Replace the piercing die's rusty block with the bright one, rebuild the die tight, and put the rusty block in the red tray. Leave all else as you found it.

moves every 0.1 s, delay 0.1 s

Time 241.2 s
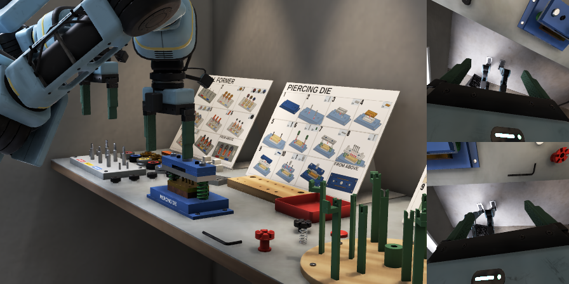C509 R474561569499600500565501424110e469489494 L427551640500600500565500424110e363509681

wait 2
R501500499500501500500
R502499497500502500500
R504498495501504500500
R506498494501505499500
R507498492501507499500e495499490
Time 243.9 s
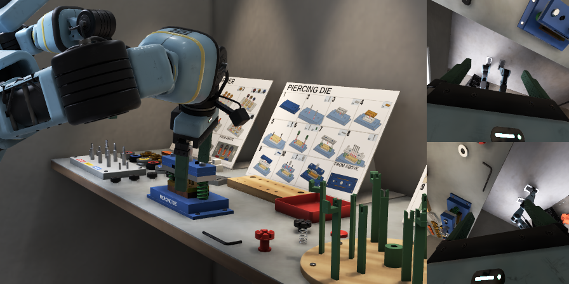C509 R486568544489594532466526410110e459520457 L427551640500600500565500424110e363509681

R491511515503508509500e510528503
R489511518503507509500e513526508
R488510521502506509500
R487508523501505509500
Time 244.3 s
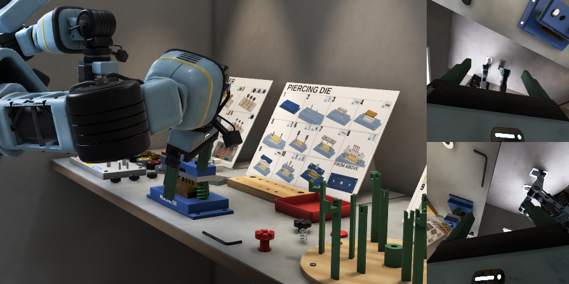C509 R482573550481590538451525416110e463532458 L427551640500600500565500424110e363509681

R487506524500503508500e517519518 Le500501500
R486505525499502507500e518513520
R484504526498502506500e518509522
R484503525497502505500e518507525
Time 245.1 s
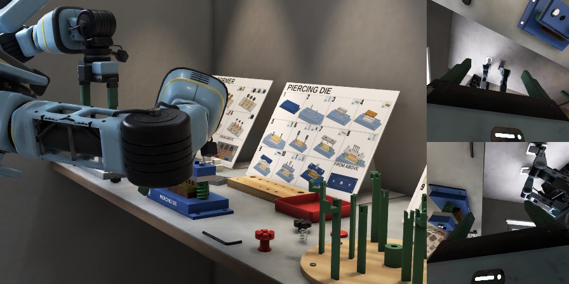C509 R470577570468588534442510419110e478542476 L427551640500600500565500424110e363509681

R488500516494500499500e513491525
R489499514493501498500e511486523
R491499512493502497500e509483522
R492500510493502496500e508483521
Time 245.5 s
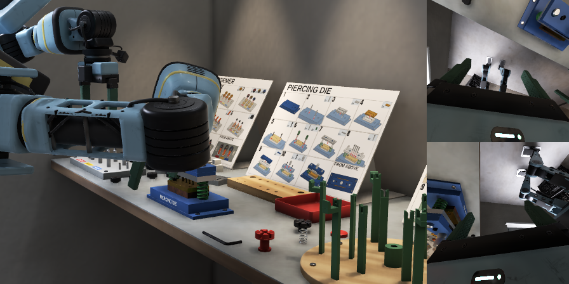C509 R464577577469592525441503419110e483538487 L427551640500600500565500424110e363509681

R494500507493502495500e507484521
R496498506493502494500e506483519
R497498504493503494500e503481517
R498499503494503494500e501479516
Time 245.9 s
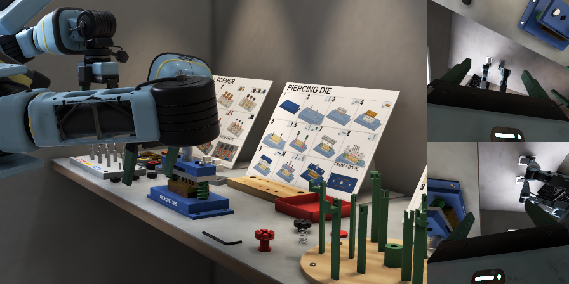C509 R461576581477596516439499421110e486531496 L427551640500600500565500424110e363510681

R500500502494503494500e501481514 Le500501500
R501498501494503494500e500482514
R502497501495503494500
R503500500496503494500e499486508
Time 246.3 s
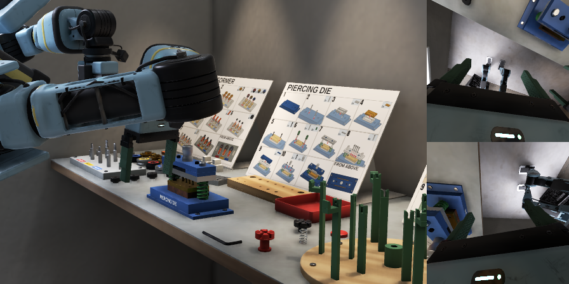C509 R461576582487599508435497424110e486522502 L427551640500600500565500424110e363509681

R503499499496503495500e498484507
R503498499497503496500
R502498499497502496500e498489506
R502499499498502496500
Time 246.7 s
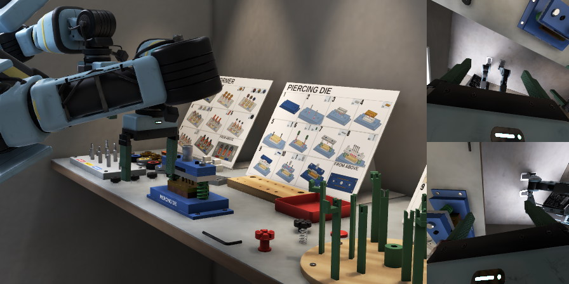C509 R462575582494600503431498427110e486517505 L427551640500600500565500424110e363509681

R502499499498501497500e498491503
R502499499499501498500
R501499500
hold
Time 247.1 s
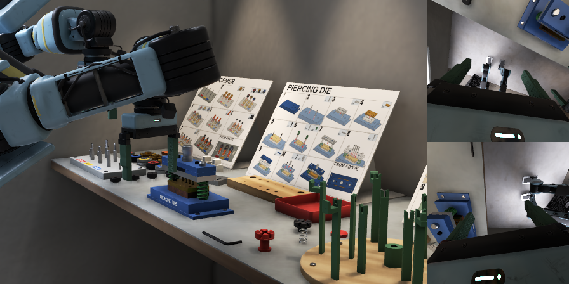C509 R463575581499600500430499429110e485513507 L427551640500600500565500424110e363509681

hold
B504499497
B514498488
B528495476
B542492464
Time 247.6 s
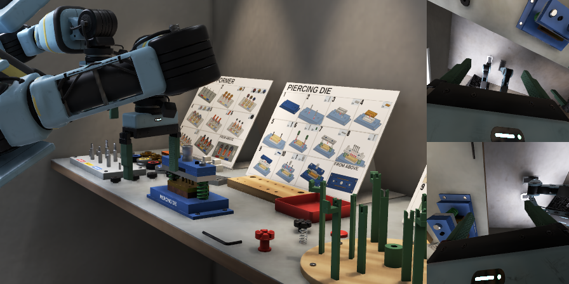C509 R465574580500600500429500430110e486513506 L429551639500600500564500423110e367509682

B553490456
B558489452
B558488452
B553489455
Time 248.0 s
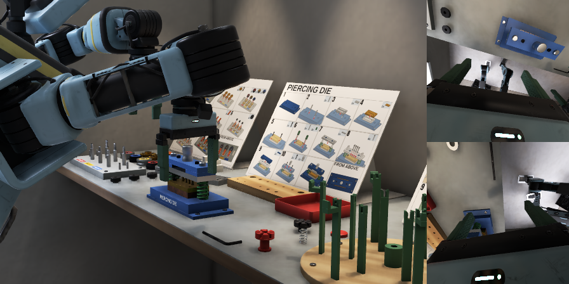C509 R487575577499600500420500439110e498513500 L459551640500600500554500416110e401509690

B544491462
B532494472
B517497485
hold
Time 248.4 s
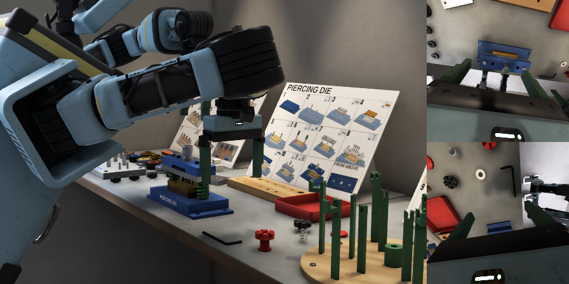C509 R507575570499600500414499449110e508513493 L486551636500600500544500410110e434509692

hold
hold
hold
hold
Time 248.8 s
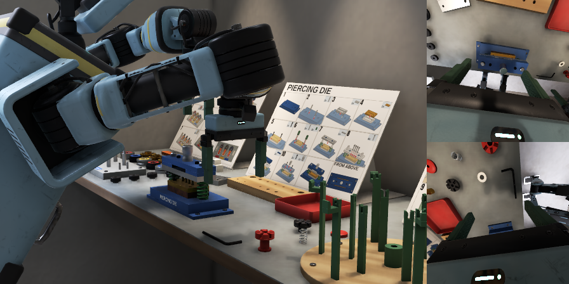C509 R506575570499600500414500450110e509513492 L486551635500600500544500410110e436509692

hold
hold
R499500500500495500470
R499501499500489500500
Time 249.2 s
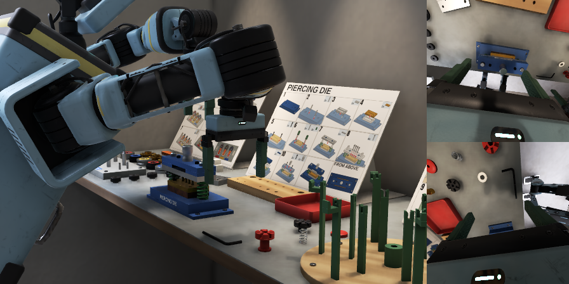C509 R507575570499600500414499450110e509513492 L487551636500600500544500410110e436509692

R497503498500481500500
R496504497500473500500
R495504497500464500500
R494505497500459500500e500504497
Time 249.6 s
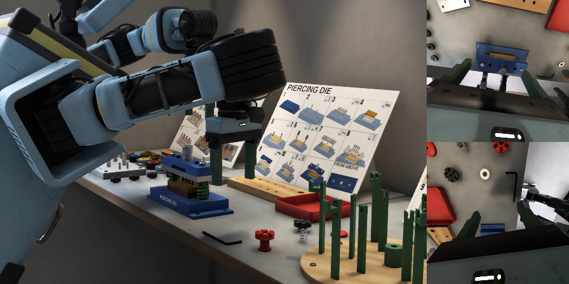C509 R506576569499600500430500428080e509515492 L487551636500600500544500410110e436509692

R493505496500457500500e499502497
R493505496500455499500
R494505496500455500500
R494505496500456500500
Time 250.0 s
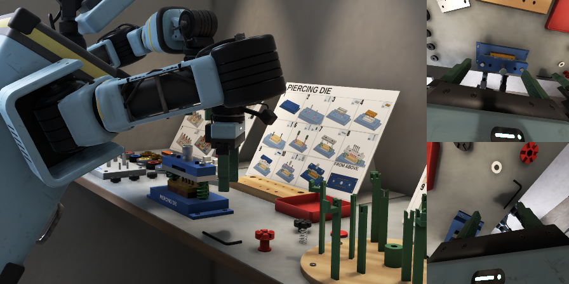C509 R503578567499600500487500401080e509517490 L487551636500600500544500410110e436509692

R493505497500456500500e500504498
R493505497500456500500e500504498
R494505496500456500500e500506498
R494506496500455500500e500506498
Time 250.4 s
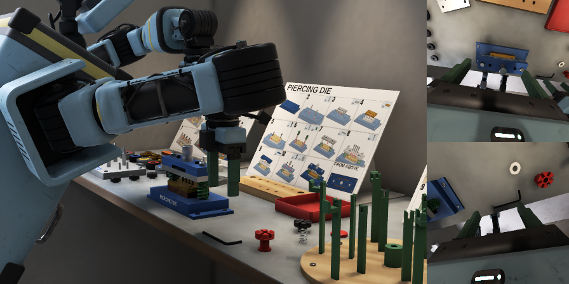C509 R500580566499600500550501414080e509520489 L487551636500600500544500410110e436509692

R493506496500455499500e499503498
R493505496500456499500
R494504496500456500500
R494505496499456500500
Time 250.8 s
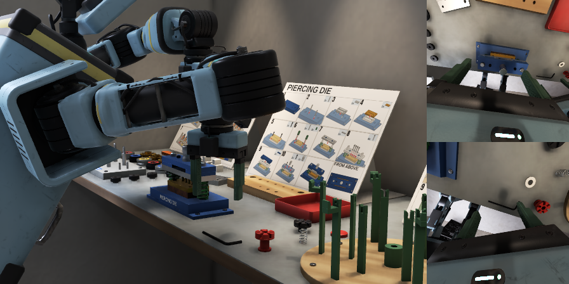C509 R497582564499600500593501463080e509522488 L487551636500600500544500410110e436509692

R494506497499457500500
R494507497500459500500e500504498
R495508497500467500500e499501498
R496509497500475500500
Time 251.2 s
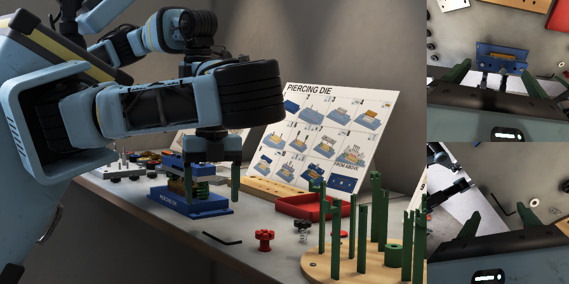C509 R495585563499600500597501526080e509525487 L487551636500600500544500410110e436509692

R497508499500485500500
R499505500500493500500
R500503500500497500500
hold
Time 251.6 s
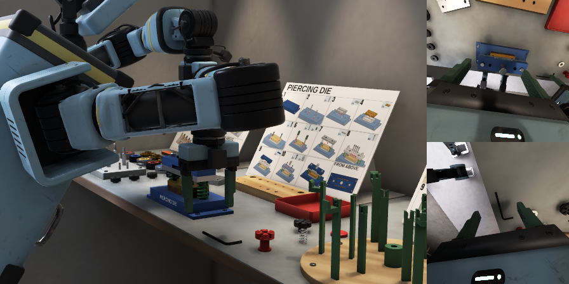C509 R494588562499600500587501549080e509526487 L487551636500600500544500410110e436510692

R500500500
hold
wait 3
R500503500500500500460
R500507500500500500460
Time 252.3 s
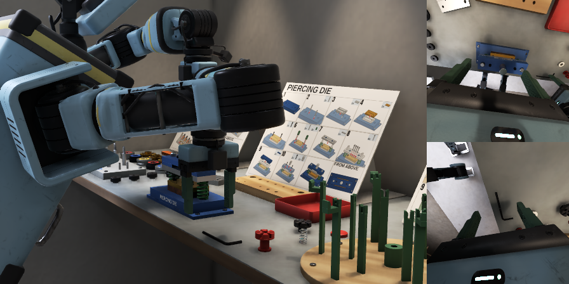C509 R494588562499600500587501550080e509526487 L487551636500600500544500410110e436510692

R500514500500500500460
R500518500500500499470
R500521500
R500521500
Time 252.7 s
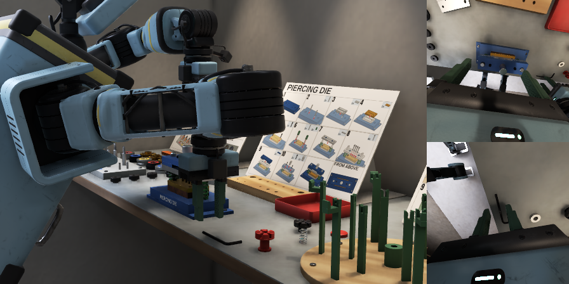C509 R494594562500600500587500550027e510529487 L487551636500600500544500410110e436510692

R500518500
R500513500
R500507500
R500503500
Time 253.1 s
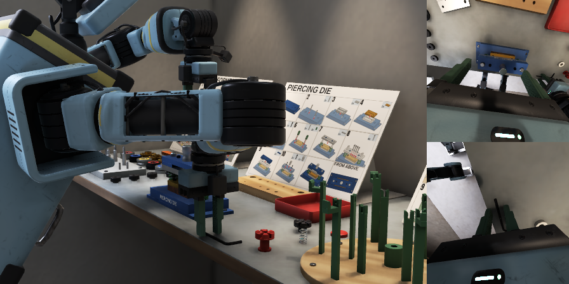C509 R494601562500600500587500550026e511533488 L487551636500600500544500410110e436510692

R500501500
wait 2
R500500500500500500474
R500499500
hold
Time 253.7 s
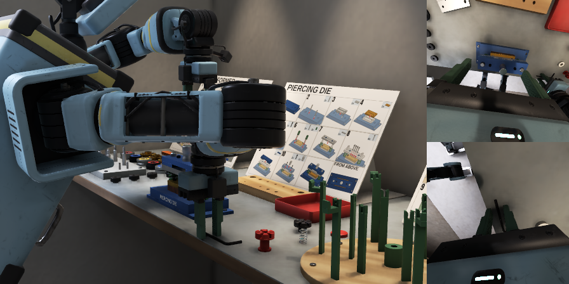C509 R494602562500600500587500550017e511533488 L487551636500600500544500410110e436510692

hold
hold
R500496500 L502499500499498498480
R500491500 L504497501498495496500
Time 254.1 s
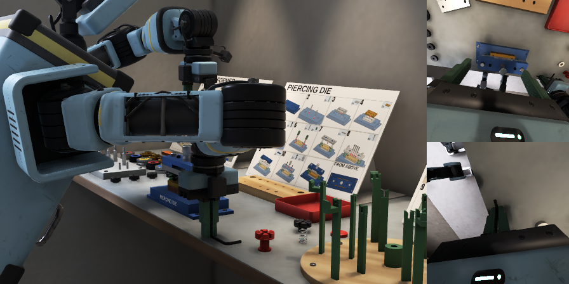C509 R494602562500600500587500550005e511533488 L487551636500600500544500410110e436510692

R500480500e499487498 L507495503496491492500
R500470501e497481499 L510493503495486489500
R501462504500504502500 L513491504492482487500
R502460508500509504500 L515490505490481485500
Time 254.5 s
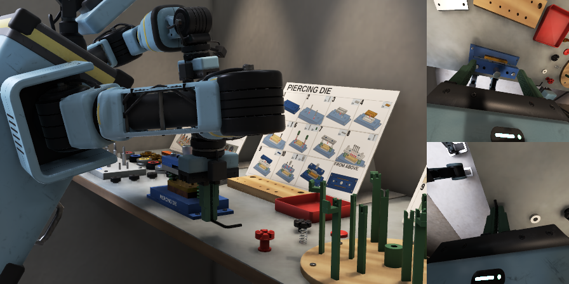C509 R494592562500600500587500550005e510528487 L491549637514599495557488419090e433509695

R506464517501517506500 L517488506489480484500
R507473525501525509500 L517488505487480484500
R509481532500532512500 L517488505485480485500e483505515
R511486536499536514500 L516488505485481486500e483504514
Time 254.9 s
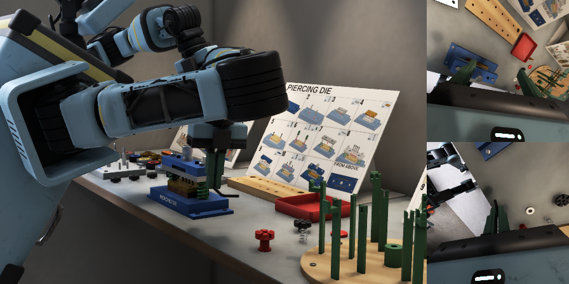C509 R496578571489599502597510522005e511522491 L498544639539591486572460443090e426511701

R511488538498537515500 L514489505486484487500
R511489537497537515500 L512491504488487490500
R511488537495537516500e506494529 L508493503491491493500
R511487538493536517500 L505495502494494495500
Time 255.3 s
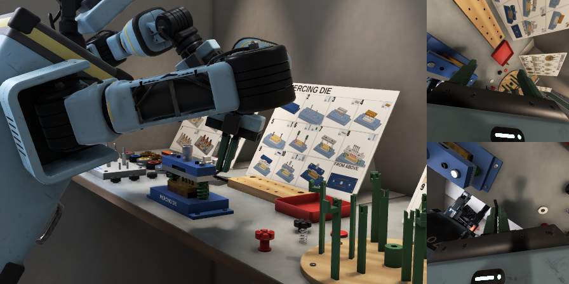C509 R501572587470595509589531468005e514520503 L503539641557579480574439470090e420513706

R511486538491535517500
R511487537489534517500
R512488537487533518500
R511488537486533519500e501497538
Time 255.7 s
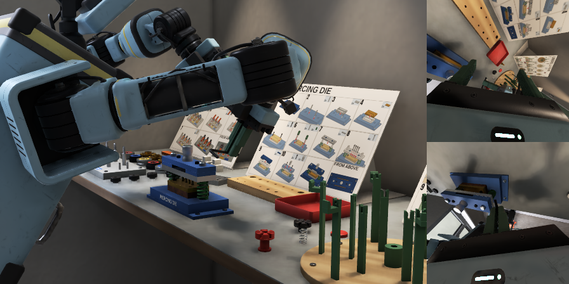C509 R506566603453587515551540424005e516518517 L504538641561577479573436475090e419514707

R511487537484532520500
R511485537483530519500e499507540
R510488537482529519500e499519540
R509490536483527519500e498523539
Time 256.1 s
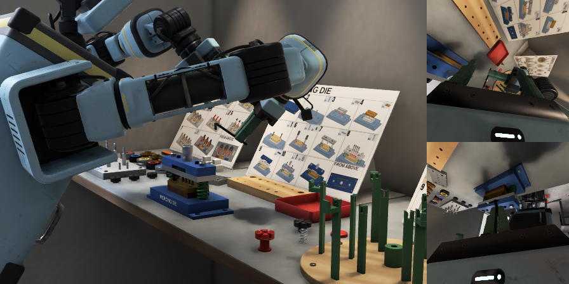C509 R510560619437575520500526403005e516519534 L504538641561577479572436475090e419514707

R504496530485521516500e496521534 Le500500500
R498499524488515512500e495512527
R494504516493509507500e497510514
R494505509497505503500e500509505
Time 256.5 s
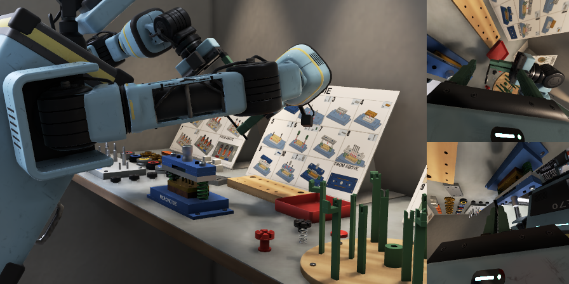C509 R511559631428565524469502405005e514527549 L504538641561577479573436475090e419514707

R497504503
R499501501
hold
hold
hold
